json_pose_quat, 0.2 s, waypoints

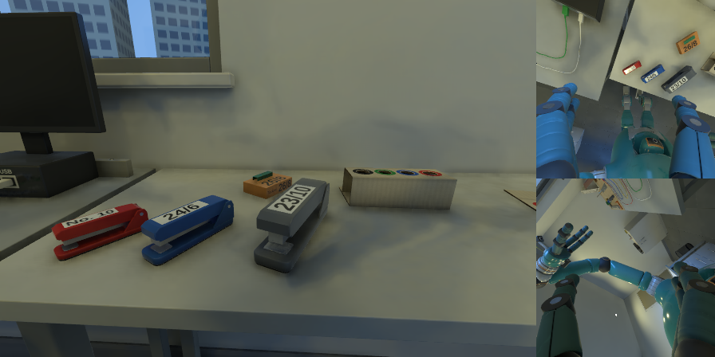R 376 -67 323, -2 99 -10, -63 -9 -77, 126, tips 0 -75 146, 12 74 147, -12 74 147. L 510 137 368, 0 0 -100, 0 -100 0, 126, tips 0 75 145, 12 -74 147, -12 -74 147. Base. Head -15 18. Camera 181 -24 170, 92 -25 -31, -26 -97 0
{"right": {"position": [0.376, -0.067, 0.323], "rotation": [0.629, -0.703, 0.241, 0.228], "gripper": 0.126, "thumb": [0.000, -0.075, 0.146], "index": [0.012, 0.074, 0.147], "middle": [-0.012, 0.074, 0.147]}, "left": {"position": [0.510, 0.137, 0.368], "rotation": [0.000, -1.000, -0.001, 0.000], "gripper": 0.126, "thumb": [0.000, 0.075, 0.145], "index": [0.012, -0.074, 0.147], "middle": [-0.012, -0.074, 0.147]}, "base": [0.000, 0.000, 0.000], "head": [-0.263, 0.314]}

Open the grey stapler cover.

{"right": {"position": [0.320, -0.083, 0.283], "rotation": [0.451, -0.835, 0.135, 0.287]}, "left": {"position": [0.510, 0.137, 0.369], "rotation": [0.000, -1.000, 0.000, 0.000]}, "base": [0.001, 0.001, 0.000], "head": [-0.262, 0.311]}
